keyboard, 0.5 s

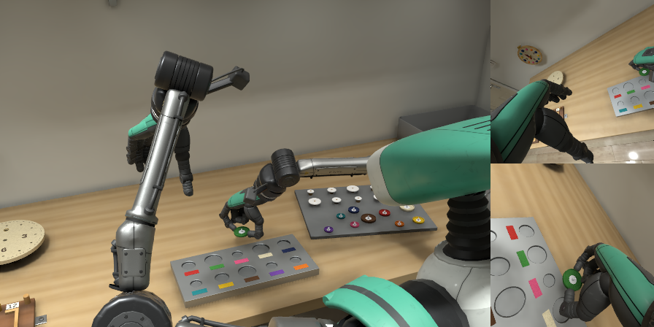R -26 681 1020, -1 100 -1, -81 0 58, 19, tips 17 23 106, 17 70 108, 6 44 68, -10 41 61, -21 40 54. L -134 393 770, 0 100 0, 57 0 -82, 96, tips 15 12 123, 21 -106 124, 4 -106 125, -13 -107 122, -28 -104 102. Base. Camera 1578, -1 44 90, 100 3 0

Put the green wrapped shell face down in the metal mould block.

R> a57 f18 s37 x2
